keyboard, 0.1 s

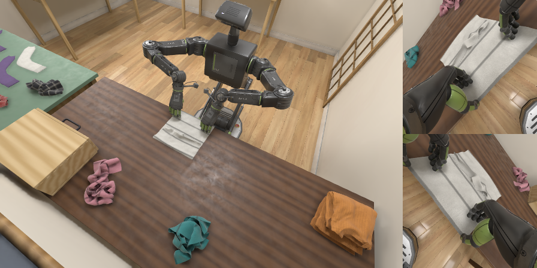R -92 865 755, 3 98 18, -18 18 -97, 45, tips 15 17 124, 21 77 126, 4 77 125, -13 78 122, -28 80 109. L 81 865 651, 12 99 12, 69 -17 70, 46, tips 15 -16 125, 21 -77 126, 4 -77 125, -12 -77 122, -28 -79 109. Base. Camera 886, 4 83 56, 100 -5 0

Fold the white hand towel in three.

R> d1 w1 x1 L> d1 w3 x1
